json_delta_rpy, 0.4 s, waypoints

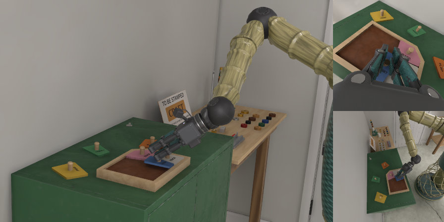R 687 -23 968, 76 23 -61, 25 -97 -4, 15. Base. Camera 163 1401 1512, 32 -91 -26, -94 -35 6

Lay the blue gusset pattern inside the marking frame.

{"arm": {"position": {"x": 2.1, "y": 2.9, "z": -6.4}, "rotation": {"roll": -4.0, "pitch": 3.1, "yaw": -0.1}, "grip": 0.00}, "base": {"forward": -0.1, "left": 0.0, "turn_left": 0.0}}
